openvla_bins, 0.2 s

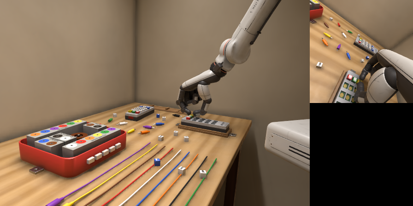R 148 50 914, -4 97 22, -82 -16 55, 0, tips 25 50 155, 26 79 158, 9 64 89, -15 61 79, -31 59 72. Base. Camera 281, 3 -98 -21

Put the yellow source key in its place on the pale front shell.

128 126 127 128 128 128 5 128 126 129 128 131 129 128 128 128 128 128 128 128 128 128 128 128 128
